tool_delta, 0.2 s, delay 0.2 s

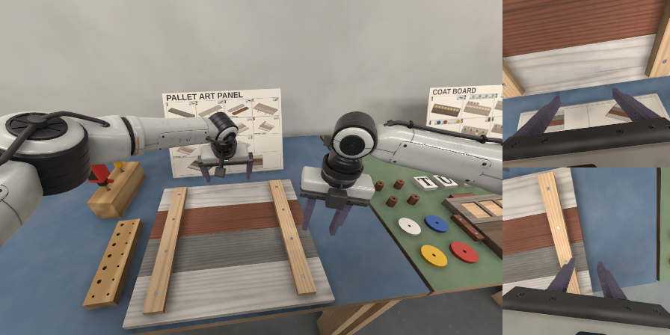R 166 428 284, 0 100 0, 98 0 -21, 54. L -80 475 517, -4 93 37, -99 0 -11, 128. Base. Head 0 40. Camera 516, 0 64 77, 100 0 0

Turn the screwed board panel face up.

R500500500500500500500 L524500515500499500501 B500500500 E500500
